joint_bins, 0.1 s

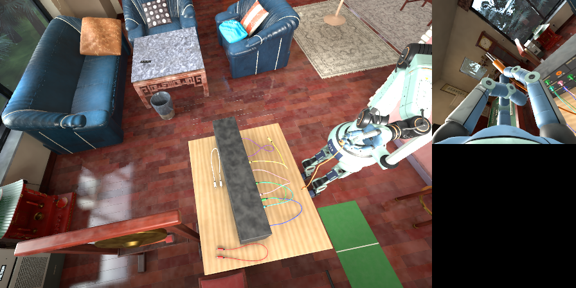R joints -52 -15 117 -107 57 -76, 442 215 615, 100 -3 2, 2 -10 -100, 14, tips 0 28 102, 7 4 146, -7 5 146. Torso joints 304. Base. Camera 932 465 1254, -4 -51 -86, -97 24 -9

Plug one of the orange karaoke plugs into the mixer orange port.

125 136 122 128 129 128 32 128 128 128 128 128 128 128 128 128 128 128 128 128
